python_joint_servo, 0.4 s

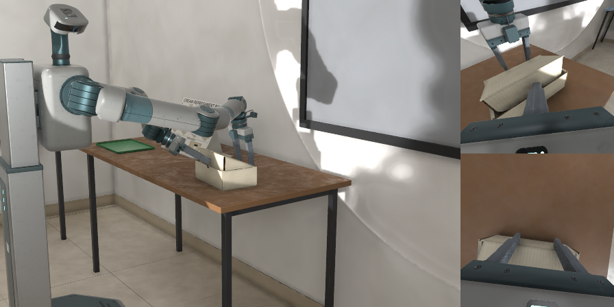R joints 74 9 -70 57 60 -88 43, 796 -64 72, 17 0 -99, 1 -100 0, 90. L joints 78 24 -108 122 5 -69 93, 618 -52 102, 75 -43 -50, -49 -87 0, 0. Torso joints 662. Base. Camera -472 -2203 652, 48 85 -21, 87 -49 0
right.servo_j([1.295, 0.160, -1.225, 0.997, 1.056, -1.536, 0.757])
right.gripper.move(0.090)
left.servo_j([1.359, 0.411, -1.893, 2.133, 0.084, -1.212, 1.631])
left.gripper.move(0.000)
torso.move(0.662)
base.move(0.000, 0.000, 0.000)

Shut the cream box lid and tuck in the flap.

right.servo_j([1.294, 0.160, -1.225, 0.996, 1.057, -1.537, 0.753])
left.servo_j([1.353, 0.406, -1.897, 2.131, 0.080, -1.221, 1.635])
